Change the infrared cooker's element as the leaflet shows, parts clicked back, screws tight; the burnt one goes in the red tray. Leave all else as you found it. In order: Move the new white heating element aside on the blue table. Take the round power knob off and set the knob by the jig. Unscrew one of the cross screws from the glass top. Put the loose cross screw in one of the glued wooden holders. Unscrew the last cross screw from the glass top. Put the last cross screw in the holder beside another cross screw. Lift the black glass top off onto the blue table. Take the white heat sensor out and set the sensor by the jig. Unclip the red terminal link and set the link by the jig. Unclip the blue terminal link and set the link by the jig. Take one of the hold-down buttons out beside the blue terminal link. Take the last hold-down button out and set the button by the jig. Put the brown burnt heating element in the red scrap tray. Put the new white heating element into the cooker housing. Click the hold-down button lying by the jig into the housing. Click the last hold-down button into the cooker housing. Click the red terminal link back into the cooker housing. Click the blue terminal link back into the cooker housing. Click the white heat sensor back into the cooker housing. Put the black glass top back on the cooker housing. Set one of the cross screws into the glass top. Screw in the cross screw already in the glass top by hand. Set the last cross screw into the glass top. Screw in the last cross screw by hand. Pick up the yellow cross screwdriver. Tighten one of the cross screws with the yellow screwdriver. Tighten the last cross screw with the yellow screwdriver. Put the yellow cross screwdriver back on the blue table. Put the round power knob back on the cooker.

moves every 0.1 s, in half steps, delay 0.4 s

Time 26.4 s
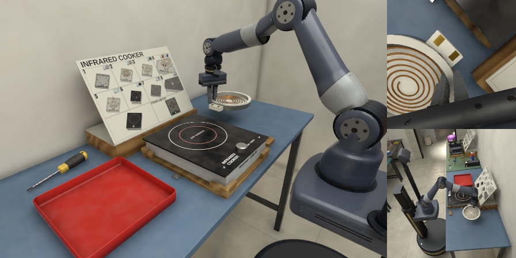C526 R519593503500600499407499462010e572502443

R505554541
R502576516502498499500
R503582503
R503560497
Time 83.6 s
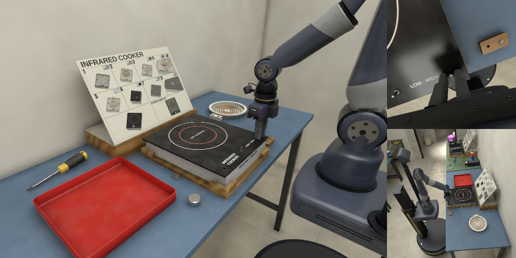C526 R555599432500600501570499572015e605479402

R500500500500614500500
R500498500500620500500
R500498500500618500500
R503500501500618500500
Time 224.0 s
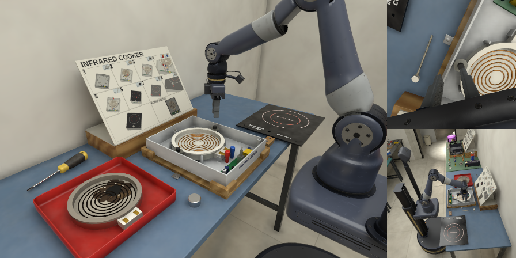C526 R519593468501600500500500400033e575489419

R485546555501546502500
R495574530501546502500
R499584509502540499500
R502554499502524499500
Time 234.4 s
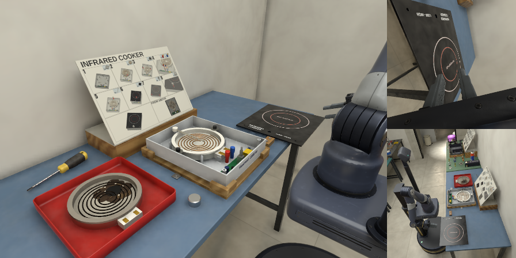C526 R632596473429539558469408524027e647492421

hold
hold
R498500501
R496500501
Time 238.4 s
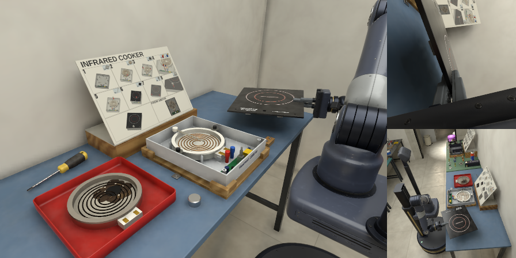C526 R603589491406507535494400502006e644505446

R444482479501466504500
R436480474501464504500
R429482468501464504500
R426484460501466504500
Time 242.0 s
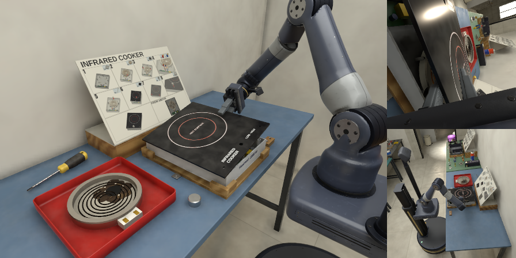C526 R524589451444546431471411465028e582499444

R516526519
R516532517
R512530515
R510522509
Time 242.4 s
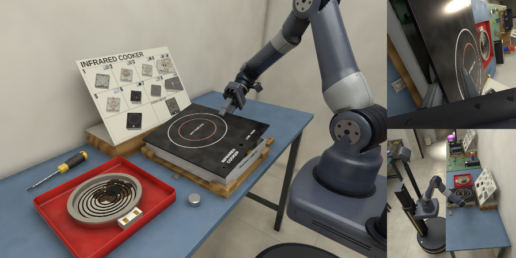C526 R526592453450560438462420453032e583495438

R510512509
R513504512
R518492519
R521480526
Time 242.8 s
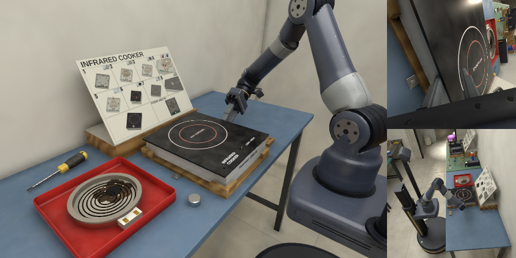C526 R529598457450560438462420453033e583499443

R517478521
R510488509
hold
hold
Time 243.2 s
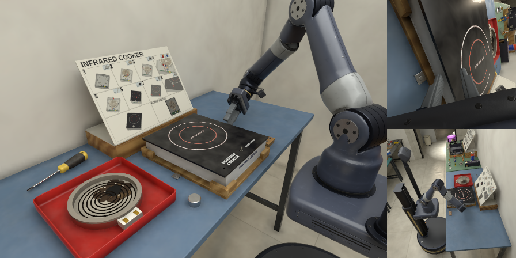C526 R532598460450561438462420453032e584500445

hold
hold
hold
hold
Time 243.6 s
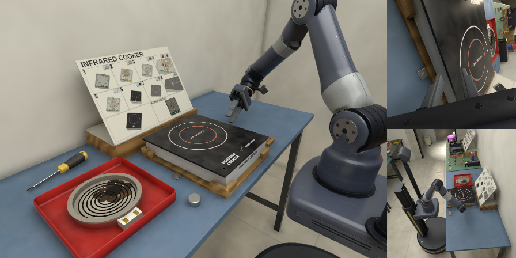C526 R533596462450561438462420453032e586499445

R504498499
hold
hold
R500500500
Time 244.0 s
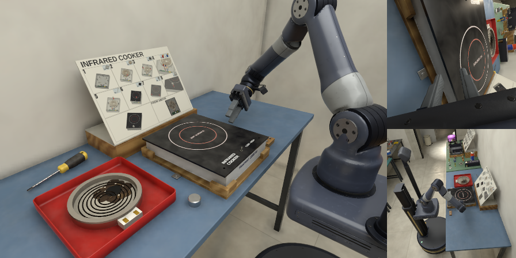C526 R533596462450561438462420453032e586499445

R510486503504500499500
R524462507507500495500
R545462506518500486495
R567490495533500474500
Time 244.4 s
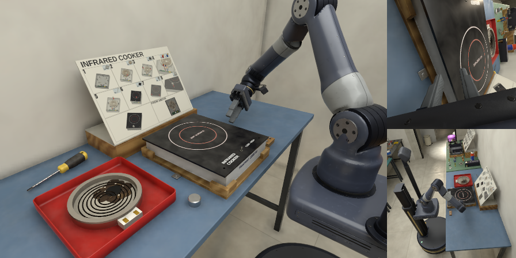C526 R534596462450561438462420453032e586499445

R580510483542500466496
R583516482545500463500
R584516484545500463496
R586516483545498463500
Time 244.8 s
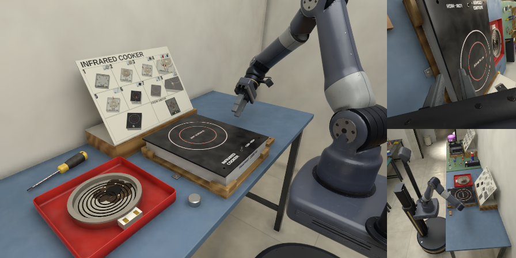C526 R541591463455570445456429445027e590494439

R582518485545498463497
R577522487544500463500
R559540492534500471500
R530564494
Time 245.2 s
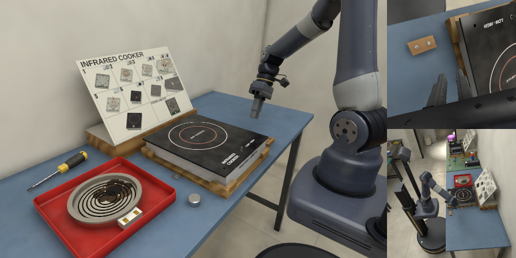C526 R559594460477594473441465427019e597484420

R512562497
R504532499
hold
hold
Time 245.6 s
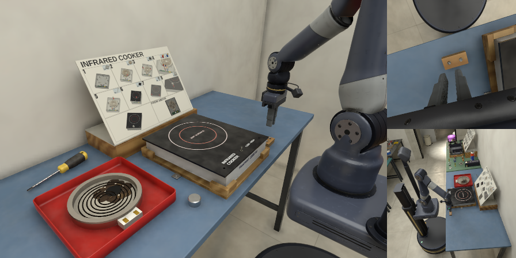C526 R573601457499600500437499422016e601480407

hold
R502512499
R504526499
R504526499
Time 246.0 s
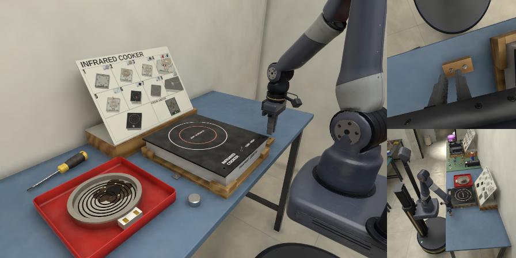C526 R574608457500600500437500422016e598481413

R501520497
R500514500
R500510500
hold
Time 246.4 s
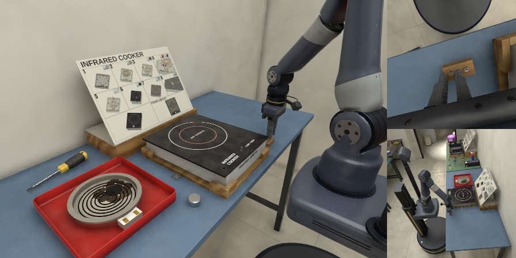C526 R574611456500600499437500422016e597482415

hold
R500500500502500499484
hold
hold
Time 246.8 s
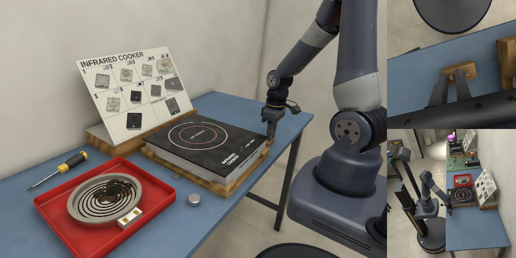C526 R574614456500600499437500422016e595483418

hold
hold
hold
R500488500
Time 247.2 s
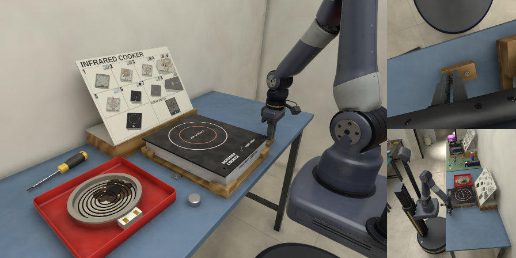C526 R574614456500600500437500422008e595483418

R500468500498492501500
R500434500498456501500
R499410498501416502500
R490412485501396502500
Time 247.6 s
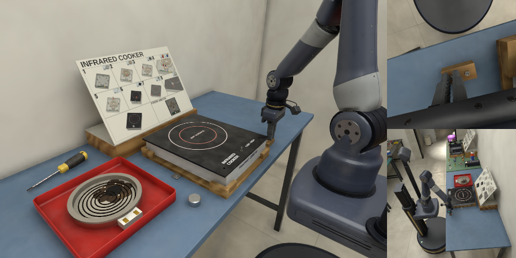C526 R574614456500600500437500422008e595483418

R476430467500392500500
R458460443499392498500
R445484427500394500500
R437496417498394501500
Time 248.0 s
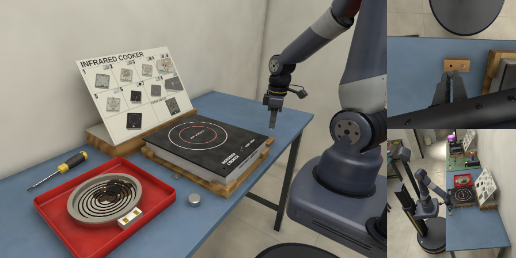C526 R573599456499600500475500403008e601480406

R435500412498394501500
R433502413498394501500
R434502414496394501500
R436500414496394501500
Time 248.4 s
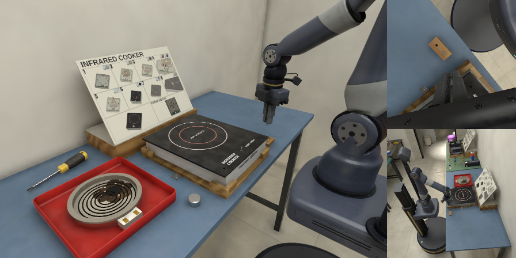C526 R563591443500600501553500415008e606478395

R435500412498394501500
R434502414498394501500
R431502413496394501500
R433500413496394501500
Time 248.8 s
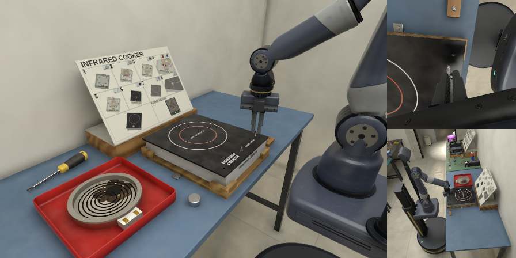C526 R548591424501600500598499480008e606478394

R436502414496394501500
R438508419498394501500
R446512429498402501500
R468510457496440501500
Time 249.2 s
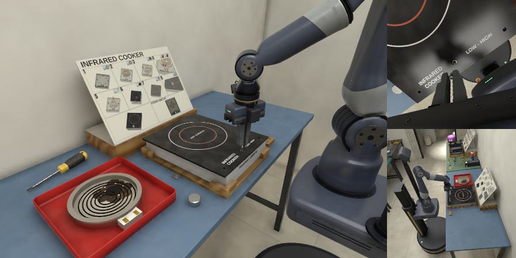C526 R534591405501600501582499557008e599479394

R488504485496480501500
hold
R501500502501500502500
hold
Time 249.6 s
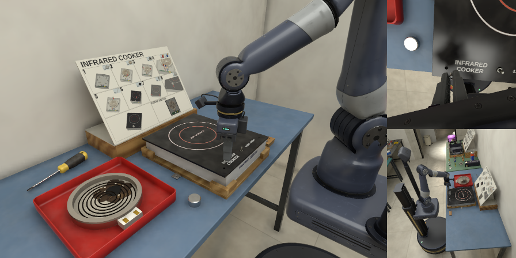C526 R521593389501600501522499598008e588481391

hold
hold
hold
R501500504
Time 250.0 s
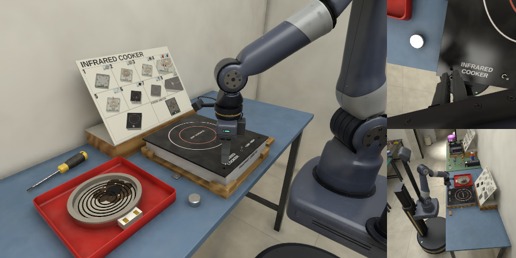C526 R520593388500600500518500598008e586481391

hold
hold
R503498501
hold
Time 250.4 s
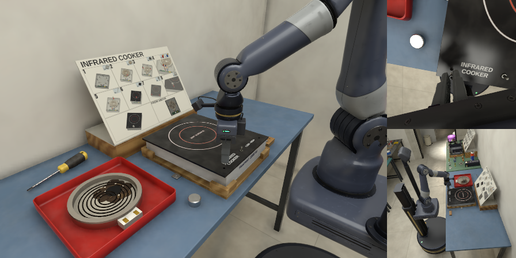C526 R520593388500600500518500598008e586481391

hold
R501502502
R501506502
R498508501
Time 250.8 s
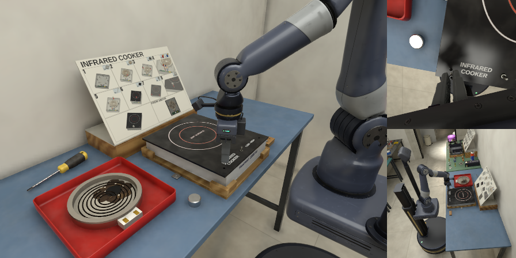C526 R520593388500600500518500598008e586481391

R498508501
R500508500
R503508501
R501508502
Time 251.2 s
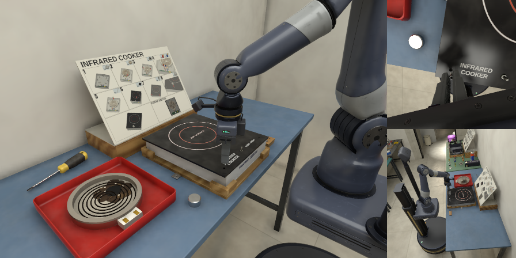C526 R520594389500600500518500598008e586481391

R501508502
R503508501
R502508499
R502510499
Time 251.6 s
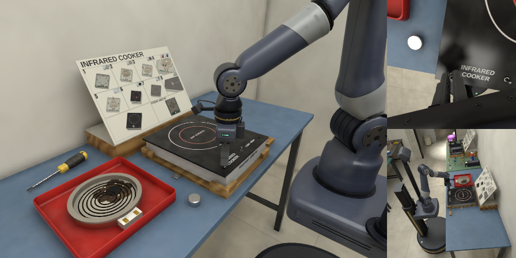C526 R520596388500600500518500598008e584482391

R501510502
R501506502
R503498501
hold
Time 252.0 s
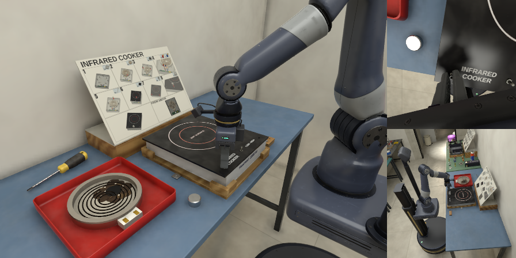C526 R520598388500600500518500598008e583482391

hold
hold
hold
hold
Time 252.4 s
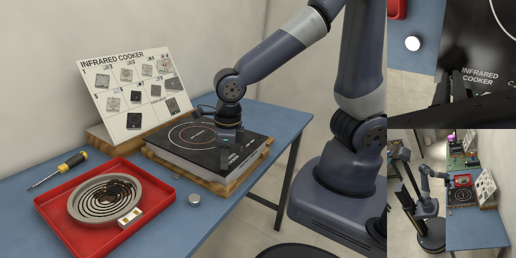C526 R520599388500600500518500598008e582482391

R501500502500550500500
R501500504499600498500
R501500504499616498500
R501500504502618499500
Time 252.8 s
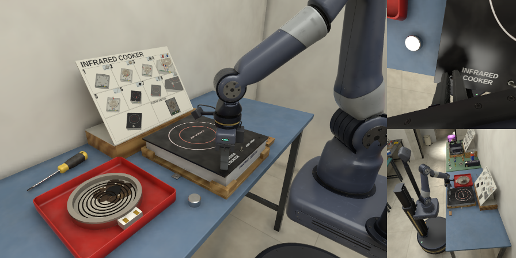C526 R520599388500600500518500598008e582482391

R503500501502618499500
R503500501502618499500
R503500501502618499500
R503500501500618500500
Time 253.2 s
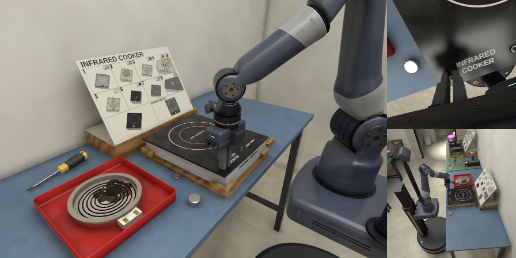C526 R520599389500600499578500563008e582483391

R503500501500618500500
R502500499500618500500
R502500499500618500500
R500500500499618498500
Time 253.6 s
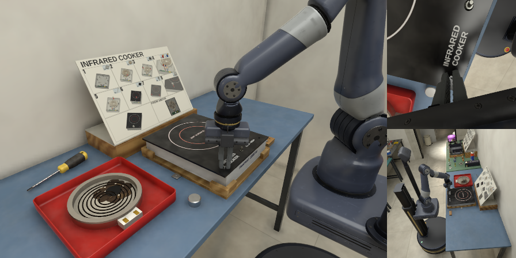C526 R520599389500600500598500479008e582482391

R500500500499620498500
R500500500500618500500
R500500500500618500500
R500500500502618499500
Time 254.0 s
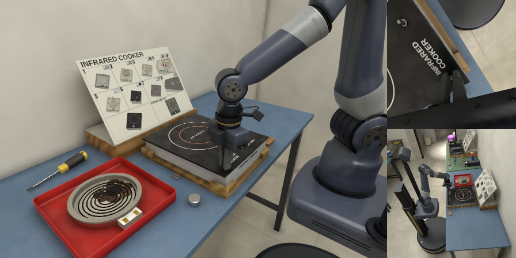C526 R520599388500600500545500411008e582482391

R498500501502618499500
R498500501500618500500
R498500501501618502500
R498500501503618501500
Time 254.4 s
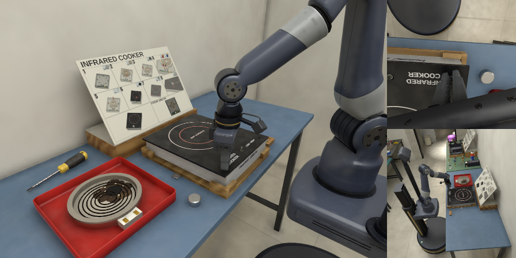C526 R521599388500600500458500409008e582482391

R499500503500618500500
R499500503500620500500
R499500503500620500500
R499500503502618499500
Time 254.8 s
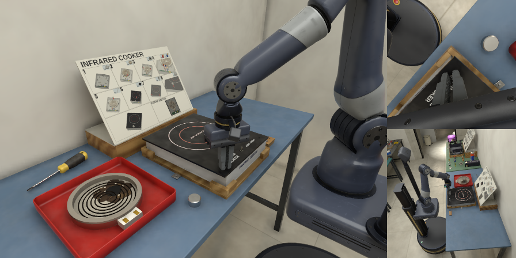C526 R520599388500600500403500476008e582483391

R499500503502618499500
R500500504503610501510
R501500502501568502507
R501500502500526500500
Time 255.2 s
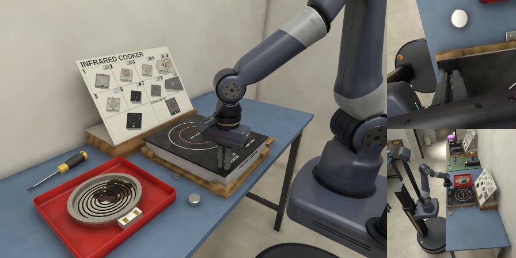C526 R520599388500600500421501561008e582483391

hold
R503498501500492500500
R503498501500448500500
R503498501500404500500
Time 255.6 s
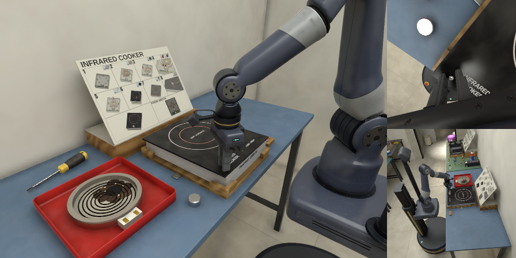C526 R520599388500600500473500596015e582483391

R503500501498386501500
R504500500498382501500
R503500501498380501500
R502498499500382500500
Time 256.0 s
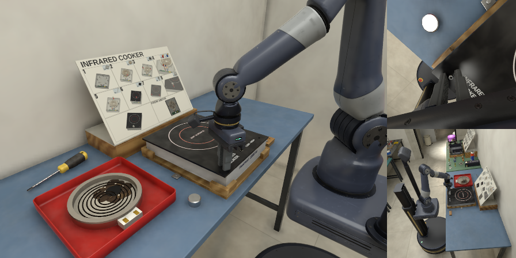C526 R520599389500600500449500586015e581483391

R501498502500384500500
R501498502498382501500
R501500502498380501500
R502500499498382501500
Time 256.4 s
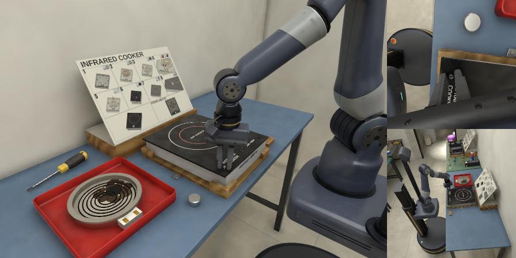C526 R520599388500600500401500515015e582483391

R502500499500382500500
R503498501500382500500
R501498502498382501500
R501500502498382501500
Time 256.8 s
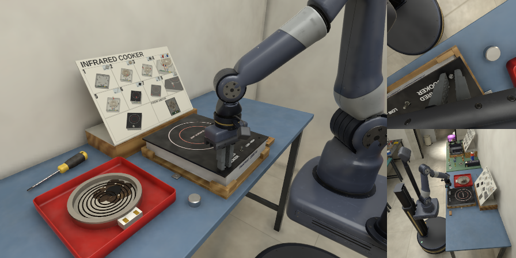C526 R520599388500600500427500432015e582483391

R503500501500382500500
R503500501500382500500
R501498502498382501500
R501498502498384501500
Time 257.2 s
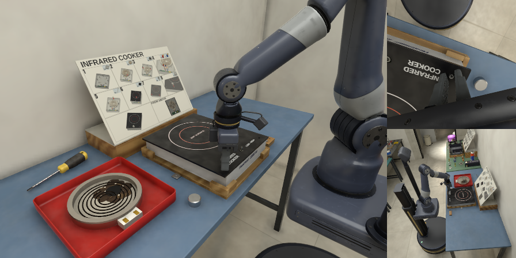C526 R520599388500600500508500400015e582483391

R503498501501382502500
R502500499501382502500
R502500499498380501500
R501500502498382501500
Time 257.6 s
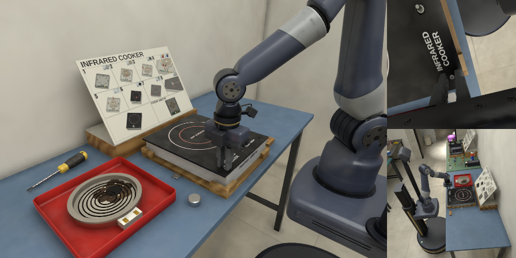C526 R520599388500600500583499444015e582483391

R501498502500382500500
R503498501500382500500
R503500501498380501500
R501500502498390501485
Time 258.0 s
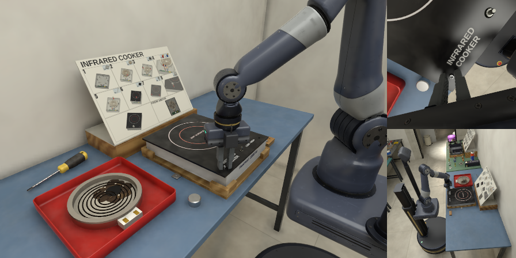C526 R520599388500600500596500529015e582483391

R501498502501432502500
R501498502501476502500
R501498502500496500500
hold
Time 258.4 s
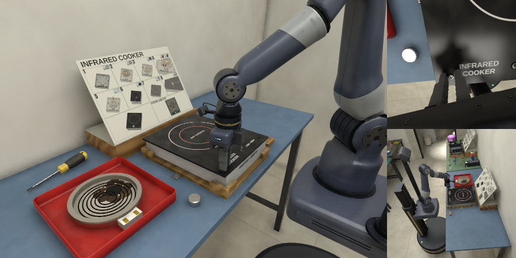C526 R520599388501600500538500593014e582483391

hold
R501498502500552500500
R501498502500600500500
R503498501500616500500
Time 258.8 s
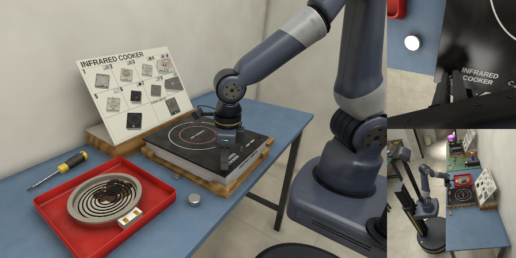C526 R520599388500600500518500598008e582483391

R503498501502618499500
R501498502502618499500
R501498502500618500500
R500498500500620500500
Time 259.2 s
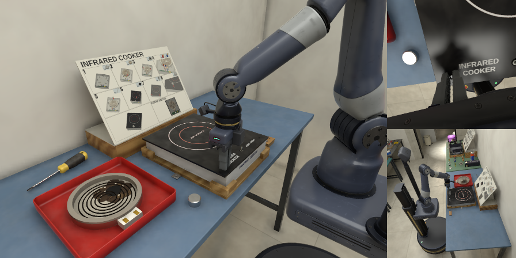C526 R520599388500600500561500579008e582483391

R500498500502618499500
R500498500502618499500
R500498500500618500500
R500498500500620500500
